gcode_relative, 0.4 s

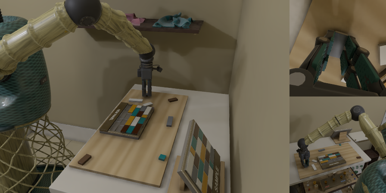R 687 172 43, -1 0 -100, 11 -99 0, 22. Base. Camera 835 -987 617, -12 88 -46, 99 13 -2

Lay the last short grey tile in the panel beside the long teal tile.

G91 G1 X-12.2 Y-44.8 Z24.7 A0.0 B-0.1 C14.1 S17.6
